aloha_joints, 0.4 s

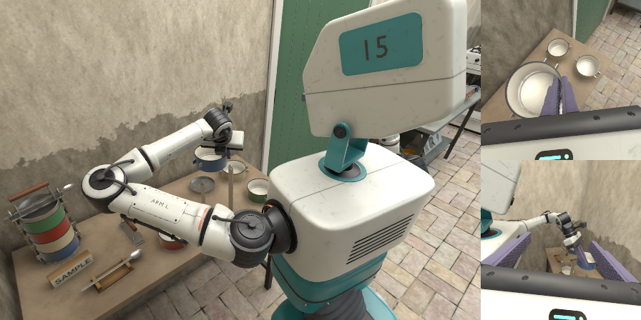R joints 46 43 12 131 -56 75 -1, 293 -114 520, 10 99 -7, 99 -10 -3, 128. L joints 103 50 -81 126 -98 74 46, 469 99 301, 51 -33 -79, -54 -84 -1, 6. Torso joints 350. Base. Camera -259 423 831, 73 -38 -57, -45 -89 2
[1.801, 0.880, -1.411, 2.198, -1.718, 1.289, 0.808, 0.04, 0.806, 0.748, 0.214, 2.281, -0.969, 1.301, -0.025, 1.00, 0.350, 0.000, 0.000, 0.000]

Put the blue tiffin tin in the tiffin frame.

[1.812, 0.937, -1.403, 2.307, -1.674, 1.263, 0.790, 0.00, 0.802, 0.747, 0.217, 2.283, -0.970, 1.302, -0.027, 1.00, 0.351, 0.000, 0.000, 0.000]
